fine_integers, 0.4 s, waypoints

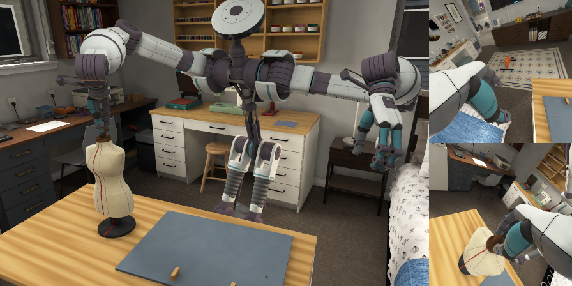R 758 -141 428, 2 0 -100, -70 -72 -1, 23, tips 21 36 153, 33 80 154, 9 78 154. L 503 689 430, 16 -17 -97, -73 -69 0, 76, tips 21 -10 154, 30 -106 155, 6 -106 155. Camera 1345 821 754, -74 -57 -35, -60 80 -2
75775,-14051,42769,-29054,11773,-304,2267,2139,3606,15305,3349,8004,15390,883,7822,15442,50308,68912,42957,27867,-11998,3344,7577,2110,-969,15361,2973,-10586,15480,558,-10586,15507

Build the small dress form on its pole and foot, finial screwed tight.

75706,-14113,42665,-21773,22574,-211,803,2228,4901,14947,3262,7455,15242,820,7210,15176,50297,68816,43027,27863,-12005,3352,7621,2119,-987,15361,2986,-10573,15480,561,-10606,15510
